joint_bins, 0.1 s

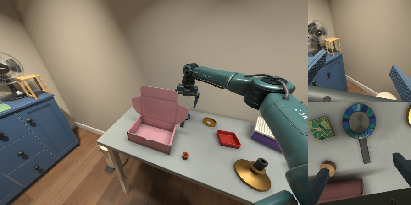R joints 100 39 -101 57 -81 90 51, 595 -336 142, 1 0 -100, -55 -84 -1, 110. L joints 27 58 39 131 -121 85 2, 405 437 438, 99 7 -9, 4 -96 -29, 110. Torso joints 308. Base. Head -14 31. Camera 116 -22 479, 83 -21 -52, -25 -97 0

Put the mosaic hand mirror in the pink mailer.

127 128 128 128 128 127 128 255 128 128 128 128 128 128 128 255 128 128 128 128 128 128
